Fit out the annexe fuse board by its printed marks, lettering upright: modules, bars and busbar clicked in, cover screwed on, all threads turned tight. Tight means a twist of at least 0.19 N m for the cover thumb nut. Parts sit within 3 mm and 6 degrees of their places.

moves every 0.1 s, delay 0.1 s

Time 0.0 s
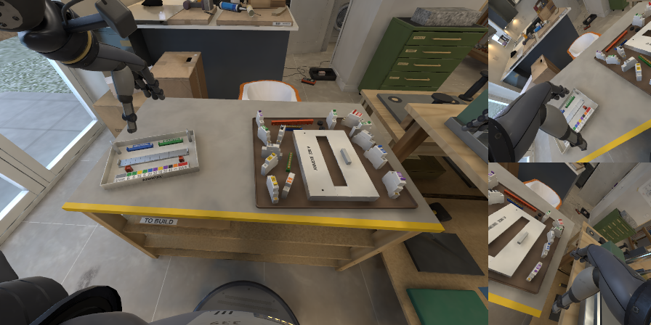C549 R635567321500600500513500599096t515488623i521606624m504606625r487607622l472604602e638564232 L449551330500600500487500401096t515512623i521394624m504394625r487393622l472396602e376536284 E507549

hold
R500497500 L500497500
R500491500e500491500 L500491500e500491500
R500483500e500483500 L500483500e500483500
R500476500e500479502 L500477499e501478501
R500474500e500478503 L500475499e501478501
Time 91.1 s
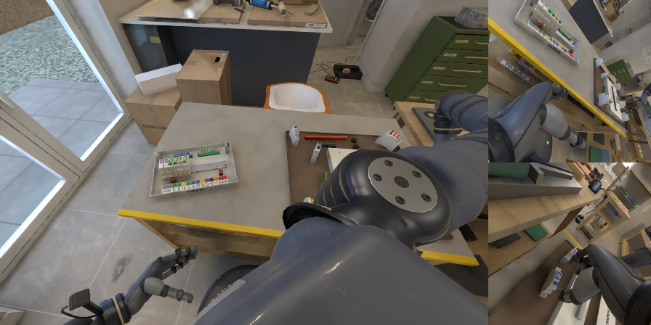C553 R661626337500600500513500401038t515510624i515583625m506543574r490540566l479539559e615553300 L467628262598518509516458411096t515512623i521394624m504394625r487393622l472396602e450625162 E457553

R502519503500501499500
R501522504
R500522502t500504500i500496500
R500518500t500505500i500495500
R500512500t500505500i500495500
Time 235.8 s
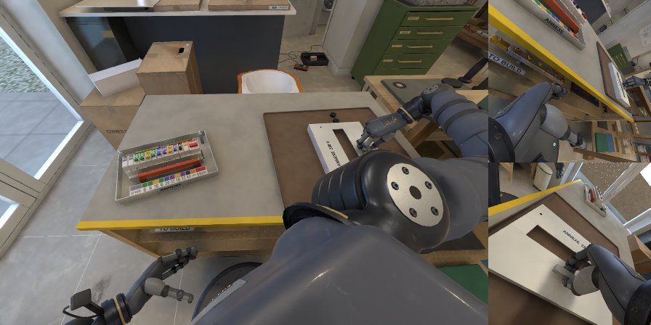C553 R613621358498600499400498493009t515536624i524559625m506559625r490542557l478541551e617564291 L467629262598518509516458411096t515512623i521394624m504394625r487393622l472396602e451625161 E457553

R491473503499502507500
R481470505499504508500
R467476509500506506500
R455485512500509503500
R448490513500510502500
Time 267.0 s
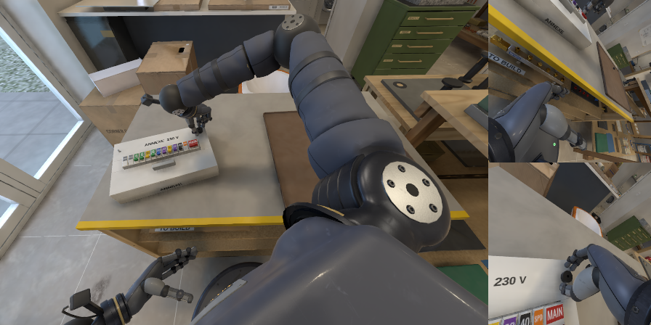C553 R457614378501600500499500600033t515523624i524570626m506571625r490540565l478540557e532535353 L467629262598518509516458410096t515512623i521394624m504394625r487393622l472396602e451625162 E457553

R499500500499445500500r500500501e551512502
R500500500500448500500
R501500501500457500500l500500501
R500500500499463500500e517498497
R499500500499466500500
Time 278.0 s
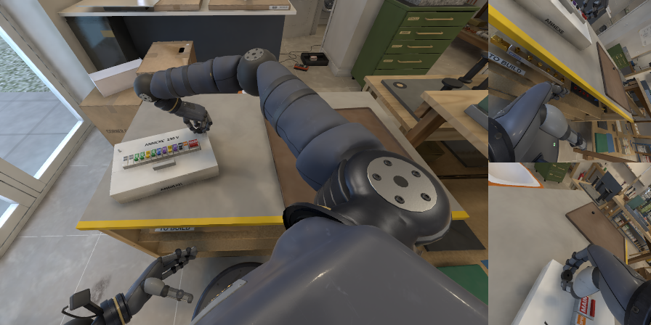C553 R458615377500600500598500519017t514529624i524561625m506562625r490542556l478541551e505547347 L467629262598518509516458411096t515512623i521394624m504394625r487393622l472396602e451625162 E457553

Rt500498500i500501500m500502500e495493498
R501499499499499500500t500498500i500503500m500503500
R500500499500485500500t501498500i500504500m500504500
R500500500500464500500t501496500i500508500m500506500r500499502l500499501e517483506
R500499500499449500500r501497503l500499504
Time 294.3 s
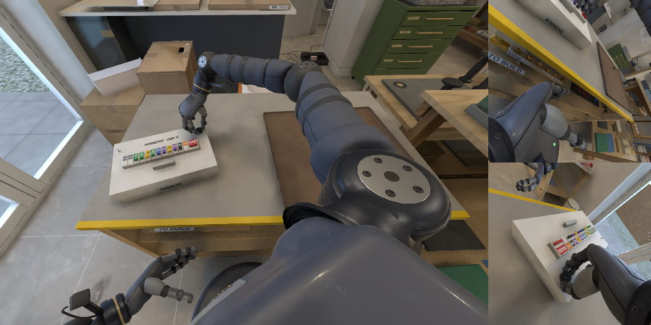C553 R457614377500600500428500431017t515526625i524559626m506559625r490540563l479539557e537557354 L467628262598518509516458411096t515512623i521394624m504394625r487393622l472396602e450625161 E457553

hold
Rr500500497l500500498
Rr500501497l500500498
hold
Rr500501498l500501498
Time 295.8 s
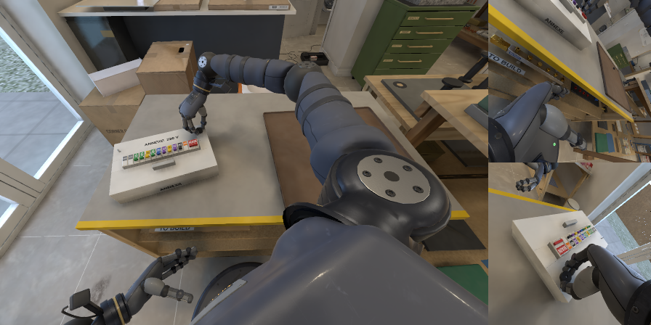C553 R457614377500600500428500431017t515526625i524558626m506559625r490543556l478542551e537557354 L467628262598518509516458411096t515512623i521394624m504394625r487393622l472396602e450625161 E457553

hold
R500501501500503500500t502523493i497488496m500491496
R501502501501518500500t503529490i496484494m500488494
R501502501501534499500t503530489m500487494
R502502501500542500500t504530489
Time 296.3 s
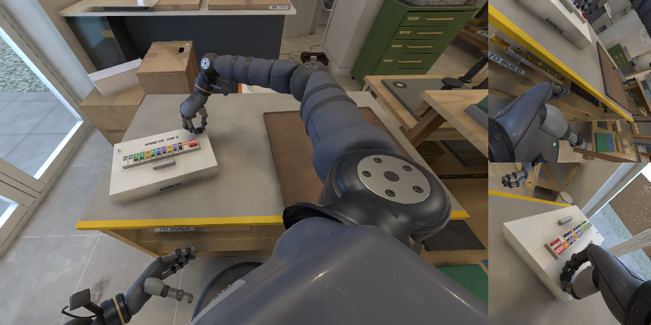C553 R457614377501600501412501452016t513527625i524558626m506559625r490543556l478542551e544556354 L467628262598518509516458410096t515512623i521394624m504394625r487393622l472396602e450625162 E457553

R502503502500543501500i497484493m499486493
R501503501500540500500e523488497
R501502501500536500500t507529489
R501502501500534500500
R501502500500534500500
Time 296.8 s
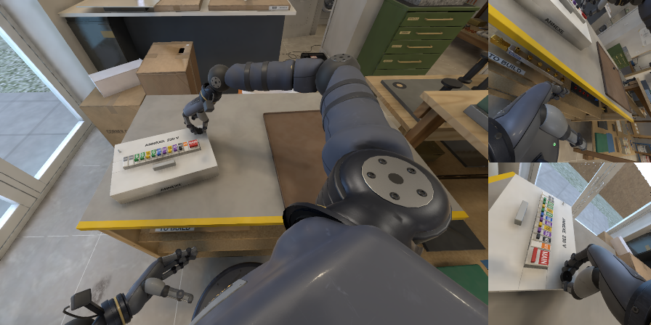C553 R457615378501600500401501516015t511528624i525557626m506559625r490543556l478542551e555553352 L467629262598518509516458411096t515512623i521394624m504394625r487393622l472396602e450625161 E457553

R501502500500532500500t509529490e502503499
R501501500500521500500
R501501500
R501501500500502500500
hold
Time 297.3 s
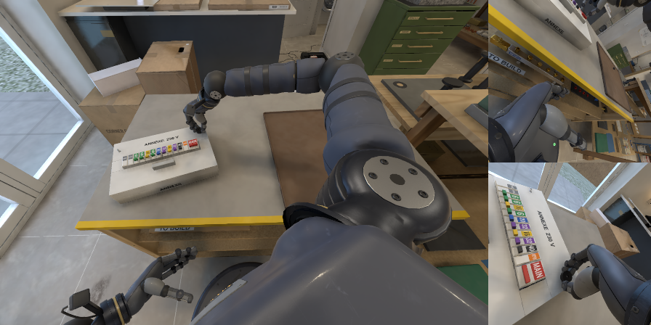C553 R457615378500600500414500551015t512528624i526557626m506559625r490543556l478542551e556551352 L467628262598518509516458410096t515512623i521394624m504394625r487393622l472396602e450625161 E457553

Rt510529489i495484493
hold
hold
R501502499500519499500e496512500
R501501500500535500500
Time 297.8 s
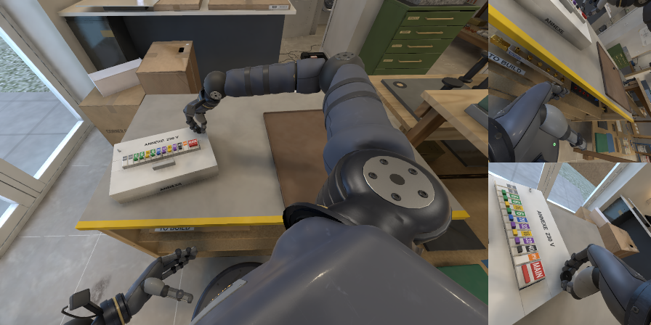C553 R457615378501600500420501560015t514529624i525558626m506559625r490543556l478542551e556554352 L467629262598518509516458411096t515512623i521394624m504394625r487393622l472396602e450625161 E457553

R500501500501527501500
R500501500501511500500
hold
hold
hold
R500501500500520500500
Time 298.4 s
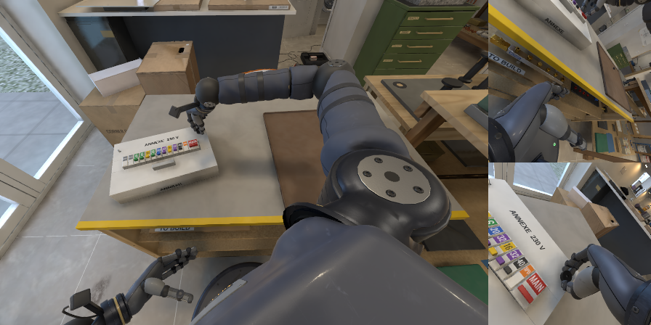C553 R457615378500600500436500577015t514528624i525558626m506559625r490543556l478542551e553555353 L467629262598518509516458411096t515512623i521394624m504394625r487393622l472396602e450625161 E457553

R501501500500539500500e472501504
R500501500500546500500
R500501500500544500500
R501501500501528500500t511528490i496482493
hold
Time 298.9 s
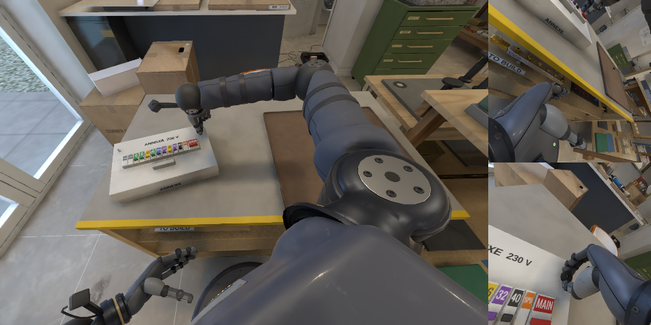C553 R458615378500600500497500600015t510529624i525557626m506560625r490543556l478542551e539557354 L467628262598518509516458410096t515512623i521394624m504394625r487393622l472396602e450625161 E457553

Rt515528490m499484492
hold
hold
R500501500499520500500i493483492m501486493
R500501500500536500500t515529489i493482492
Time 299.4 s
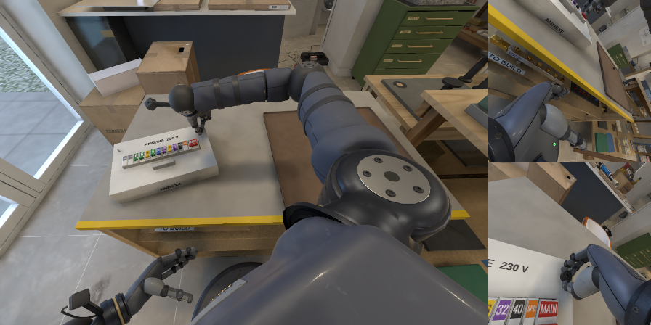C553 R458615378500600501504499600013t511529624i527557626m504558625r490543556l478542551e535558354 L467628262598518509516458410096t515512623i521394624m504394625r487393622l472396602e450625162 E457553

R500501500500526499500e476502498
R499501499500510500500
Rt517529489m498485492
hold
Rt518529488
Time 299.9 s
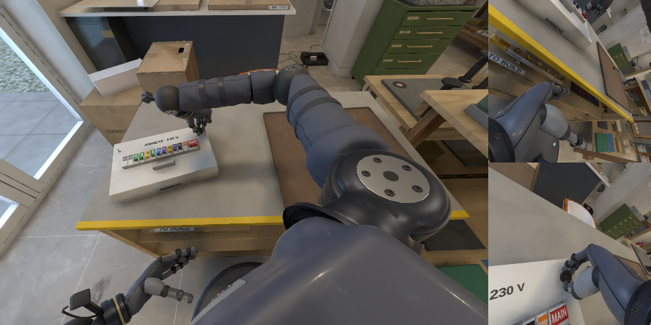C553 R458615378501600500534499594014t510529624i525558626m505558625r490543556l478542551e529559353 L467629262598518509516458411096t515512623i521394624m504394625r487393622l472396602e450625161 E457553

R499500500m501487493
Rt518529489i494480491m502489495
hold
R497500500500503500500i497480492
R496500501500519501500
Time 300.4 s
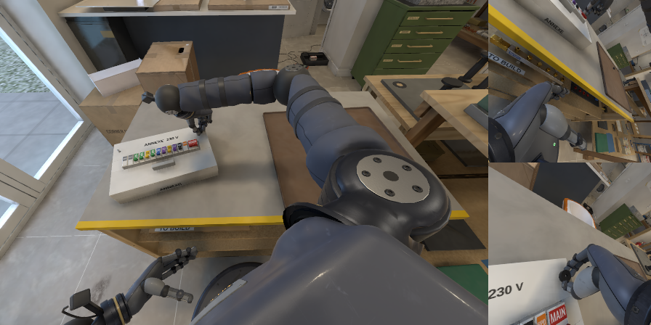C553 R459615378501600500535499594013t514529624i517560626m506553623r490543556l478542551e529559353 L466629262598518509516458410096t515512623i521394624m504394625r487393622l472396602e450625162 E457553

R494500502501534501500i501478491m500496498e468501495
R493500502501526501500t503528489i498481493m500496498
hold
hold
hold
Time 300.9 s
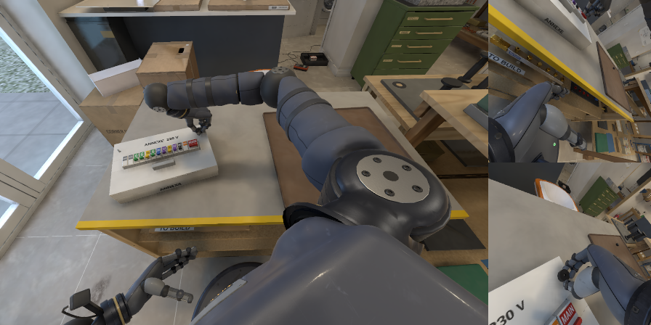C553 R459615377502600500565499576008t510532623i526559627m506551622r490543556l478542551e521559352 L466628262598518509516458410096t515512623i521394624m504394625r487393622l472396602e450625162 E457553

hold
R493500503500497501500t507519494i496486495m499496498
R493500503500495501500t503506499i498495499m500499500
R493500503501495502500t500499500i500501500m500501500
Rt500498500i500502500m501502500
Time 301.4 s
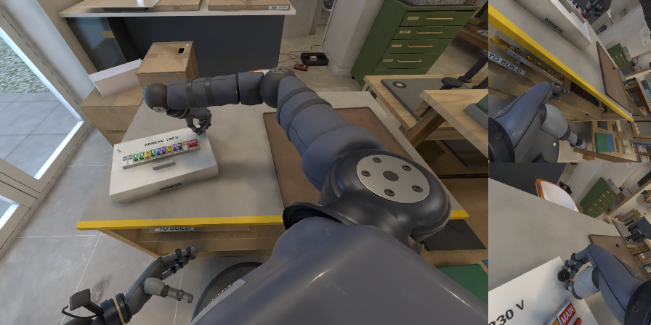C553 R459615377502600500562499578010t509531623i525560627m506551622r490543556l478542551e522559352 L466628262598518509516458410096t515512623i521394624m504394625r487393622l472396602e450625162 E457553

R494500503500499501500t500497499i500502499m501504500
Rt500496500i500503499m501505501
Rt503489500i500514498m501519503r500500503l500498504
R494499504t504492501i500514498m501524504r500499504l500499503
Rt504496501i498508499m501527504r500498507l501498505
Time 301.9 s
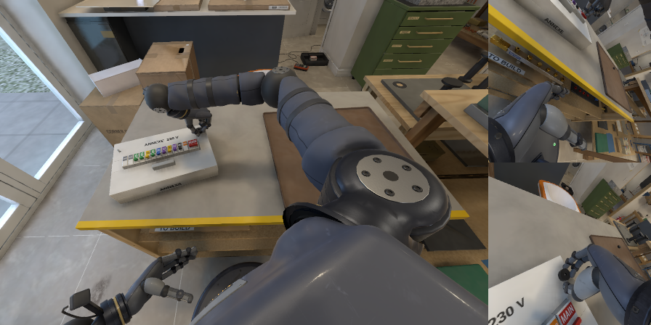C553 R458615377501600500562499579028t511523623i526570625m506561622r490542558l478540553e521559352 L466628262598518509516458410096t515512623i521394624m504394625r487393622l472396602e450625162 E457553

Rt503500501i498500500m500508502r500499504l501499503
R500498500m499498501r500501503
R498497502501500501500m499494500r500500502l500500502
R495498504t501500500i500499500r500500502
R495499502500500501500l500500502
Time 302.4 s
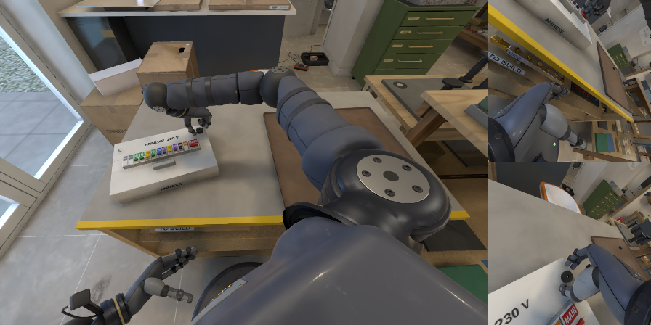C553 R457615379500600501562499579037t514521624i524573625m506573625r490541564l478539557e521559352 L467628262598518509516458410096t515512623i521394624m504394625r487393622l472396602e450625161 E457553

Rr500500501l501500502
Rr500499501
R500500500t500504500i500496500m500496500r500499501
hold
R500500500500499500500t500504500i500496500m500496500
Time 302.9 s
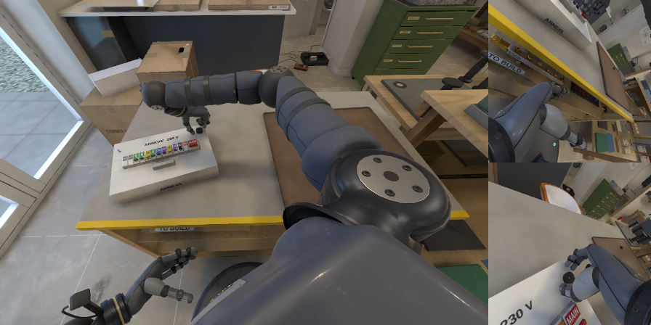C553 R456615379500600501562500579033t515523624i524571625m506571625r490540566l479539559e521559352 L467629262598518509516458411096t515512623i521394624m504394625r487393622l472396602e450625161 E457553

R500500500t500504500i500496500m500496500
Ri500496500m500496500
Rt500504500i500496500m500496500
Rt500504500i500496500m500496500
Rt500504500i500496500m500496500
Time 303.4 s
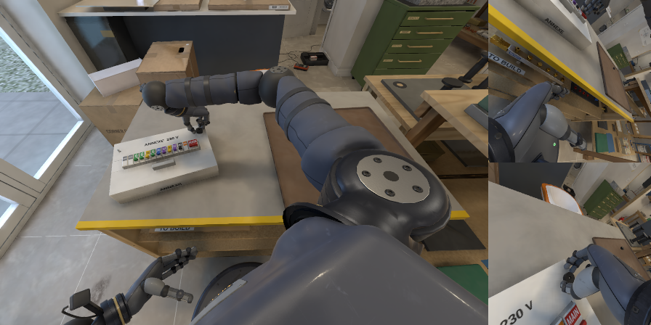C553 R456615379500600501561500579023t515527624i524565625m506565625r490540566l479539559e521559352 L467629262598518509516458411096t515512623i521394624m504394625r487393622l472396602e450625161 E457553

Rt500499500i500496500m500501500
Ri500496500
Ri500496501
Ri500496500
Ri500495500
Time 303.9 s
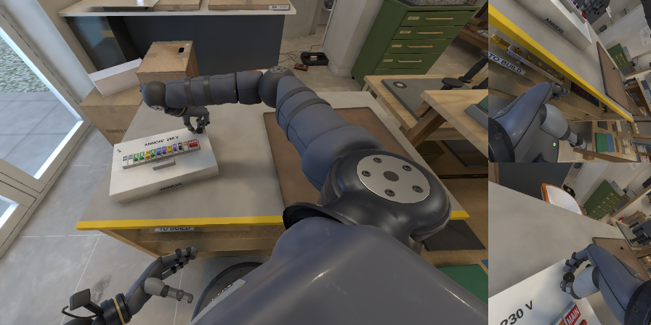C553 R456615379500600501561500579020t515527624i524559626m506565625r490540566l479539559e521559352 L467629262598518509516458411096t515512623i521394624m504394625r487393622l472396602e450625161 E457553

Ri500494500
Ri500495500
Rt500507499i499497499m500497500
Rt501518495i498494496m500492497r500500498l500500498
Ri498494497r500500497
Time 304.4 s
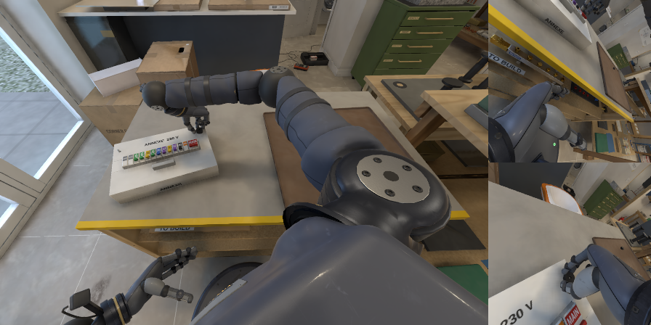C553 R456615379500600501561500579014t515529624i524553625m506564625r490540566l479539559e521559352 L467629262598518509516458411096t515512623i521394624m504394625r487393622l472396602e450625161 E457553

Rt501517495i498493497m500492497r500500497l501500497
Rt501518494m500489496r500500497
Rt501520492i499494497m499488495r500500497l501501498
Rt501522491i499493497m499487494r500500497l500500498
Rt500523491m499486494r500500497l500500498
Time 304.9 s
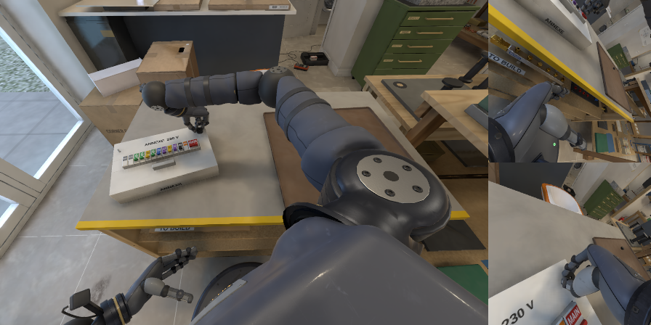C553 R456615379499600501561500579005t517535623i523547623m506564625r490540561l479540555e521559352 L467629262598518509516458411096t515512623i521394624m504394625r487393622l472396602e450625161 E457553

Rt500523491m500484493l500500498
Ri499497499m500483493r500501497l500501498
Rt499524491l500501498
hold
Rt498524490m498482492r500501499l500501499
hold
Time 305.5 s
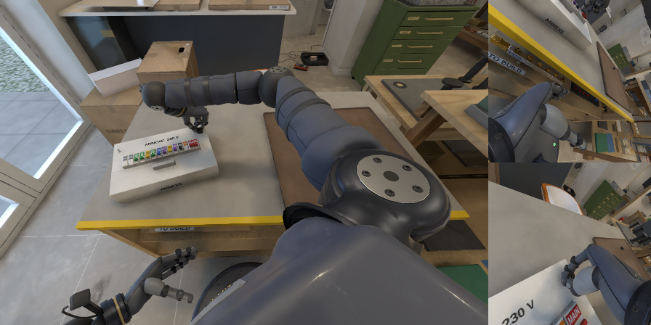C553 R456615379499600501561500579003t517536624i522545622m506564625r490541557l478541552e521559352 L467629262598518509516458411096t515512623i521394624m504394625r487393622l472396602e450625161 E457553

Rt498517494i499498500m499486495
Rt500505499i500499500m501496499
Rt500499500i500502500m501501500r500499500l500499500
Rt500498500i501503500m501502500
Rt500498499i501505500m501503499
Rt500497500i501507501m501504500r500500501l500500501
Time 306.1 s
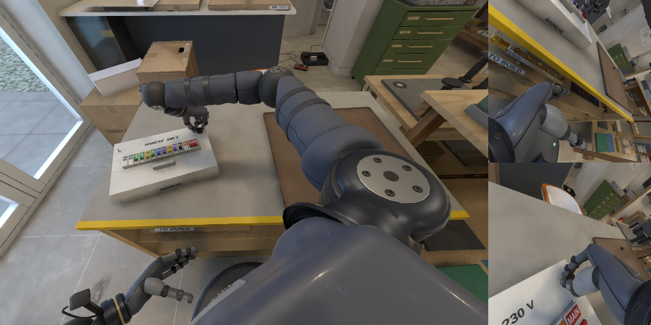C553 R456615379499600501561500579009t518533624i523547622m506566626r490541557l478540552e521559352 L467629262598518509516458411096t515512623i521394624m504394625r487393622l472396602e450625161 E457553

Rt498487500i502522502m500512500r500500504l501498502
Rt497485500i502527502m500508500r500499504l501499505
Rt498491500i500525501m500502500r500500506
Rt499498500i499508501r500500504l500500503
R500500499i499499501r500501503l500500502
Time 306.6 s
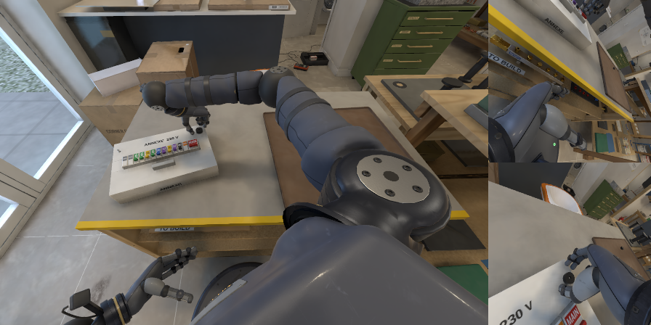C553 R456615379500600501561500579041t516519624i524577625m507573626r490540563l478539557e521559352 L467629262598518509516458411096t515512623i521394624m504394625r487393622l472396602e450625161 E457553

R503499497r500500502l500500502
R506499497500494500500t499503500i500497500m500498499r500500502l501500502
R504500498500474500500t500504500i500499500m500497499
R501500500500455500500t501513498i499495499m499493498r500500499l500500499e541489506
R500500500500446500500t500504500i500497500m500498500r499500500l500500501
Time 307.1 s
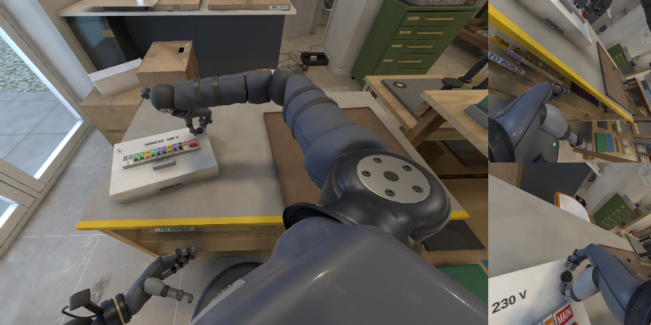C553 R458615378499600500528500596030t516525624i523572625m506569624r490540565l479539559e531557354 L467629262598518509516458411096t515512623i521394624m504394625r487393622l472396602e450625161 E457553

R500500499500445499500t501512497i499492498m500494498r500500498l500500499
R500500500500445499500t498496501i501501500m500503501r500500501l500500501
R500500500500446500500t498494501e542494496
R501500501500451501500t497492501e532489496
R500500500500456501500t499497501
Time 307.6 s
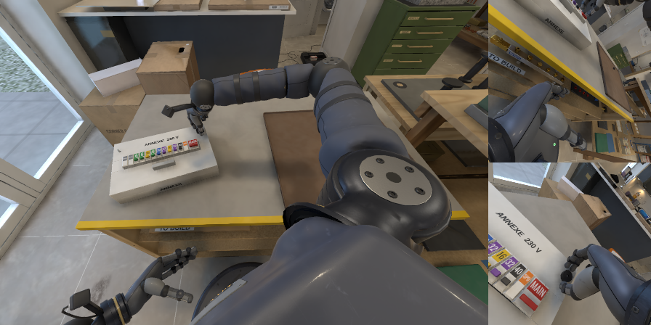C553 R457615377500600500434500575033t515523624i524570625m506570625r490540566l478539559e553553353 L467628262598518509516458411096t515512623i521394624m504394625r487393622l472396602e450625161 E457553

R499499500500467501500t500501500
R499499501500484501500
Rt500508499i500496500m500496500
Rt500506499
R500499500500500500500t500505500m500495500
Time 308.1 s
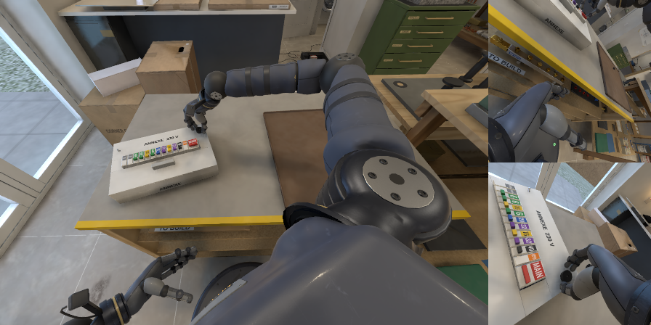C553 R457614378499600500415499552026t515527624i524568625m506567625r490540566l478539559e557552352 L467628262598518509516458411096t515512623i521394624m504394625r487393622l472396602e450625161 E457553

Rt500499500i500496500m500495500
Rm500495500
Ri500496500m500495500
Ri500496500m500495500
Ri500496500m500501500
Ri500496500
Ri500498500
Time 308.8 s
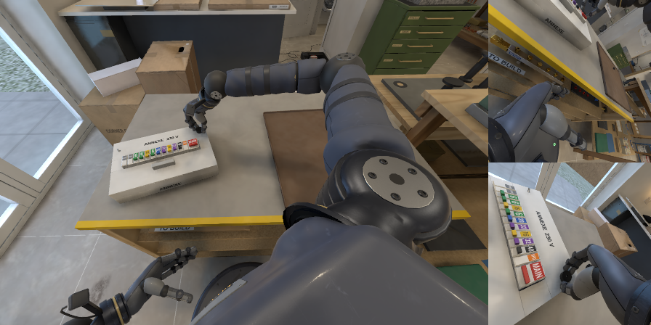C553 R457614378499600501414499552021t515525624i524560625m506563626r490540566l478539559e557552352 L467628262598518509516458411096t515512623i521394624m504394625r487393622l472396602e450625161 E457553

Rt501510498i499497499m500494498r500500499l501500499
Rt502517496i498494498m500490497r500500497l501500497
Rt501513497i498495498m500492498
Rt501515496i499493498m500492497r500500497l501500497
Rt502517495i499492497m499490496r500500497l501500498
Rt502519494i498491497l500500498
Ri498492497r500500497l500500498
Rl500500498
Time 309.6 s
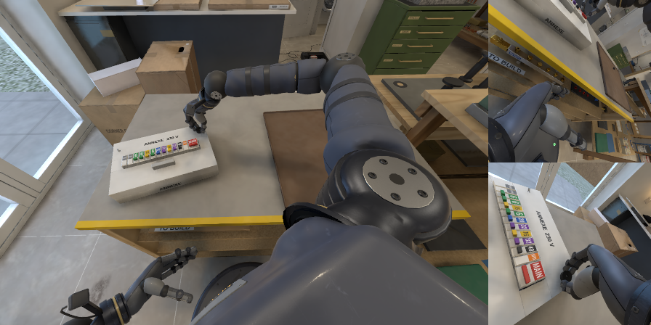C553 R457614378499600501414499552017t515528624i524560625m506561625r490540560l479539554e557552352 L467628262598518509516458411096t515512623i521394624m504394625r487393622l472396602e450625161 E457553

Rr500501497l500501498
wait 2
R500501500499518499500t501518495r499501499l500501499e495506501 Le500499500
R500501500499535499500
R500501500500527500500l500501499
R501501501501511500500t506520494i498491497m500488495r500501499l500501499
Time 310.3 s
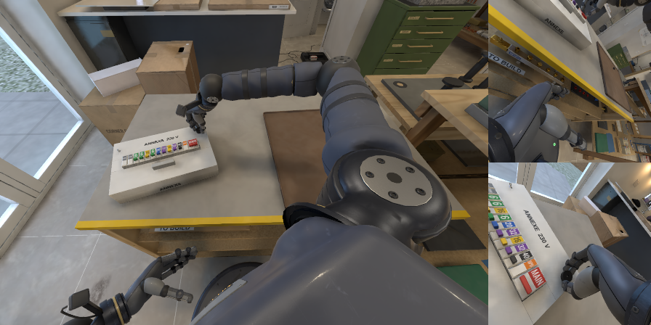C553 R457614377500600500434500575016t510529624i524559625m506561626r490541557l478541552e553554353 L467628262598518509516458410096t515512623i521394624m504394625r487393622l472396602e450625161 E457553

Rt509523492m500487493
Rt510526491i498490496m500485493r500501499
R501500501499500500500
R501500501t510525491
Rt511526491r500501500
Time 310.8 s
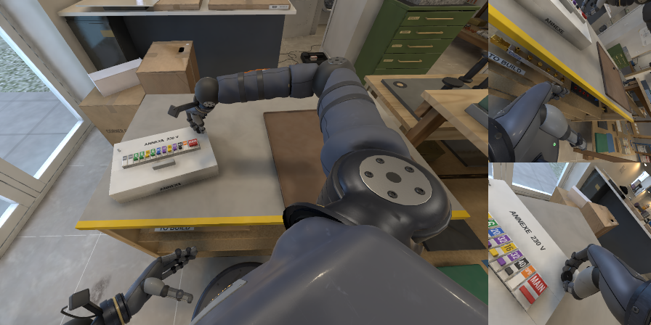C553 R457614377500600500437500578015t510529624i525558624m507561625r490543556l478542551e553554353 L467628262598518509516458411096t515512623i521394624m504394625r487393622l472396602e450625161 E457553

hold
R501501501500503500500
R501501501500518500500
R501501501500533500500t512526490m498484492
R501501501500527500500
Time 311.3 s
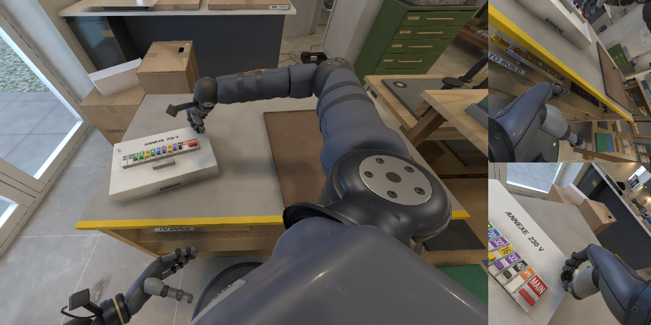C553 R457614378500600500452500588015t509530623i525559625m507561625r490543556l478542551e549555353 L467628262598518509516458410096t515512623i521394624m504394625r487393622l472396602e450625162 E457553

R500500499
Rt516525491i497489496
R500500500500501499500
Rt517525490i497488495
hold
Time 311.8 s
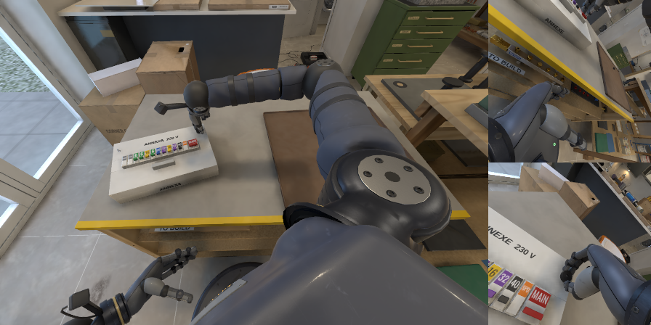C553 R458614378500600500467500594014t509530623i525559625m506560625r490543556l478542551e547556353 L467628262598518509516458411096t515512623i521394624m504394625r487393622l472396602e450625161 E457553

Rt518526490
hold
Rt515521493i497490496m499488494
R499500499500498500500t505508498i498496498m500496498
R498500499500495500500t499499500i499500500m501502501
R498500499500496500500t499498500i500501500m501504501
